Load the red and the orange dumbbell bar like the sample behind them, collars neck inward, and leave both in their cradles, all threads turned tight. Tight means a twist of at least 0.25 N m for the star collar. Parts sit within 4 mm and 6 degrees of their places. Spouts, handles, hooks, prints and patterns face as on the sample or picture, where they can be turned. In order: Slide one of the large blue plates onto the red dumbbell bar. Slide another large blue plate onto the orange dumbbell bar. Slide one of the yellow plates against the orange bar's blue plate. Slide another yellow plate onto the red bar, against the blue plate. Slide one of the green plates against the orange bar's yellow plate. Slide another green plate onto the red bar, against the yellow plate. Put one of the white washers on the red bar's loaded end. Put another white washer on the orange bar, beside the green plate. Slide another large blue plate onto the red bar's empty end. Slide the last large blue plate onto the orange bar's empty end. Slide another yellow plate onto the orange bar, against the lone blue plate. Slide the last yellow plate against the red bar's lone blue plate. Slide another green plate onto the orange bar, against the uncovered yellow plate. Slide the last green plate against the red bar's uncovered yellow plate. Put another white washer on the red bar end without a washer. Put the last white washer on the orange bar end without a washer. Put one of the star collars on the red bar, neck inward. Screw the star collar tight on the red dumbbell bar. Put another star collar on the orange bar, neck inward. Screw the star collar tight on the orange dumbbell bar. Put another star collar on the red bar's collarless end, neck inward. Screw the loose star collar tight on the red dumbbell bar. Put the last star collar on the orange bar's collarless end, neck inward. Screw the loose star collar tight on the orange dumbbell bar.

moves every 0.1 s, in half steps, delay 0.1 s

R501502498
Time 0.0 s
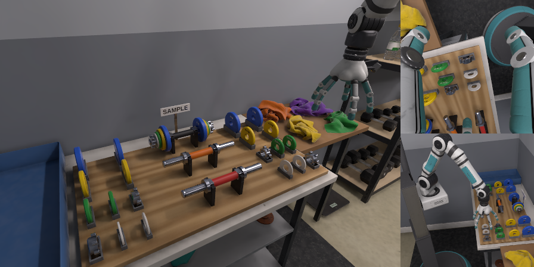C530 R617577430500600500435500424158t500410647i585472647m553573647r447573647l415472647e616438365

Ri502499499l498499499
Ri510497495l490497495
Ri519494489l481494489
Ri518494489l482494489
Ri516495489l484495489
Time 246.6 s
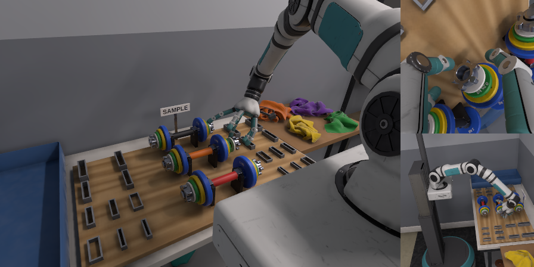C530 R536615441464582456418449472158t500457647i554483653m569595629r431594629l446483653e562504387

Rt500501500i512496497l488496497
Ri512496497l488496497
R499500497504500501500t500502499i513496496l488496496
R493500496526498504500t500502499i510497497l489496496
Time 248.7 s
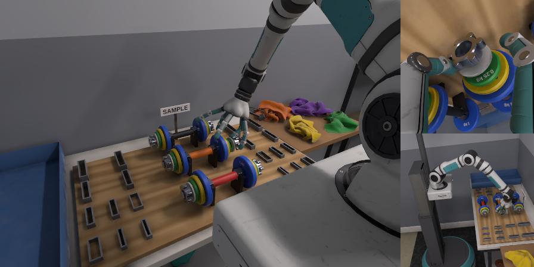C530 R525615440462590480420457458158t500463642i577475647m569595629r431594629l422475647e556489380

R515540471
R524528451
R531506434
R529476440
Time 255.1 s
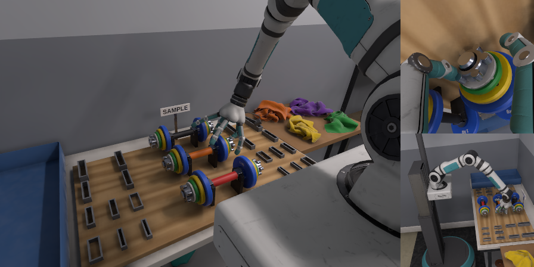C530 R521618438464591481419459458158t500470637i577475647m569595629r431594629l422475646e554490380

hold
R496506492
R494494492
R495490496
R496488501
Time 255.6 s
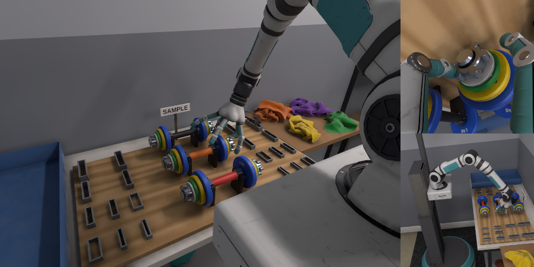C530 R521617438464591481419459458158t500466640i577475647m569595629r431594629l422475646e553489380

R495490509
R497490518
R506490523
R512488521
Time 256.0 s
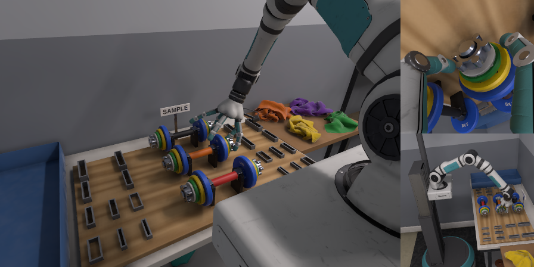C530 R519615440463591480420458458158t500460643i577475647m569595629r431594629l422475646e553489380

R511478512
R506464502
R507440498
R515422498
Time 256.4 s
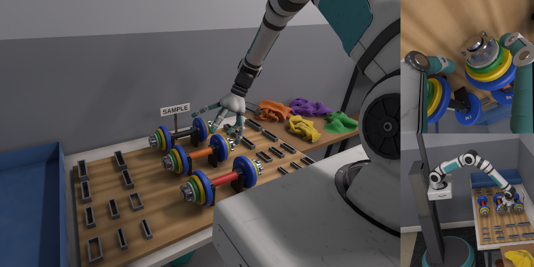C530 R521609443462590480420457458158t500460643i577475647m569595629r431594629l422475646e555488379

R537430497
R557450499
R555478498
R540500498
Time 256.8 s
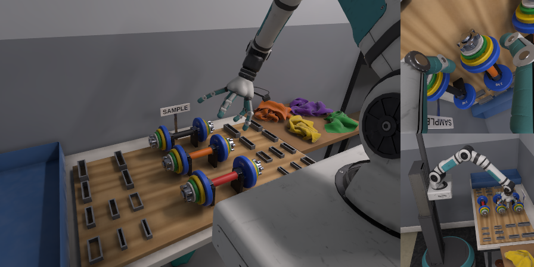C530 R529595443462591481420458458158t500460643i577475647m569595629r431594629l422475646e559479374

R520506498
R506502500
hold
hold
